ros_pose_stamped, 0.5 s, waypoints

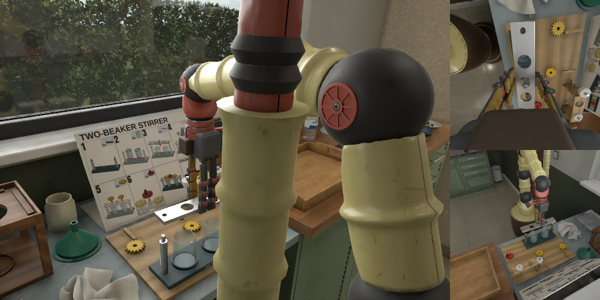R 495 125 189, 0 -1 -100, 92 40 0, 45. Base. Camera -194 260 601, 89 -25 -38, -25 -97 4
pose: {position: {x: 0.4946, y: 0.1252, z: 0.1891}, orientation: {x: 0.547, y: 0.837, z: -0.002, w: 0.003}}
gripper: {position: 0.0453}
base: {forward: 0.0000, left: 0.0000, turn_left: 0.000}

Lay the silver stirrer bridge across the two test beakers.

pose: {position: {x: 0.4868, y: 0.1344, z: 0.1665}, orientation: {x: 0.516, y: 0.857, z: 0.000, w: 0.000}}
gripper: {position: 0.0343}
base: {forward: 0.0002, left: 0.0001, turn_left: 0.000}
